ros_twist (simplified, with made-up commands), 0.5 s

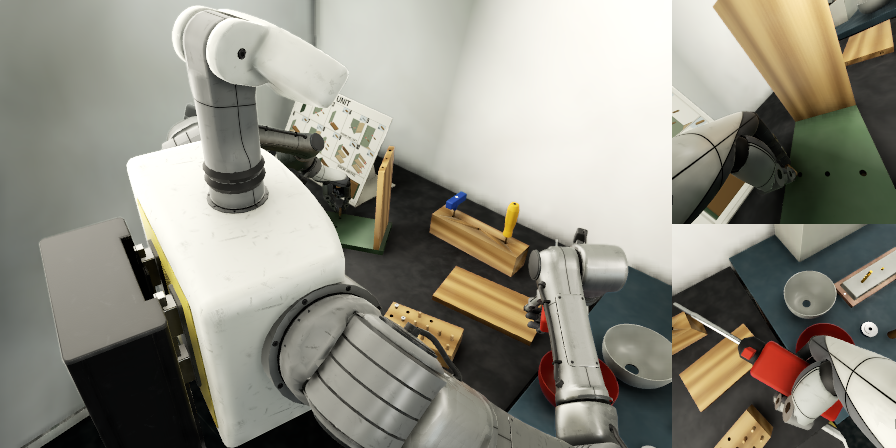R 620 -41 947, -26 67 -69, 60 -45 -66, 0, tips 17 39 129, 23 56 131, 5 48 130, -11 56 129. L 564 635 803, 9 -8 -99, -95 31 -11, 0, tips 17 -41 134, 18 -61 136, 7 -47 74, -11 -45 66. Base. Camera -93 -474 1736, 40 68 -61, 87 -50 0

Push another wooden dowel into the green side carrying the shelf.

right_twist: {linear: {x: 0.000, y: 0.000, z: 0.000}, angular: {x: 0.00, y: 0.00, z: 0.00}}
right_gripper: {position: 0.000}
right_thumb: {thumb_x: 0.000, thumb_y: 0.000, thumb_z: 0.000}
right_index: {index_x: 0.000, index_y: 0.000, index_z: 0.000}
right_middle: {middle_x: 0.000, middle_y: 0.000, middle_z: 0.000}
right_ring: {ring_x: 0.000, ring_y: 0.000, ring_z: 0.000}
left_twist: {linear: {x: -0.008, y: -0.008, z: -0.005}, angular: {x: 0.01, y: -0.02, z: 0.00}}
left_gripper: {position: 0.000}
left_thumb: {thumb_x: 0.000, thumb_y: 0.000, thumb_z: 0.000}
left_index: {index_x: 0.000, index_y: 0.000, index_z: 0.000}
left_middle: {middle_x: 0.000, middle_y: 0.000, middle_z: 0.000}
left_ring: {ring_x: 0.000, ring_y: 0.000, ring_z: 0.000}
cmd_vel: {linear: {x: 0.000, y: 0.000}, angular: {z: 0.000}}
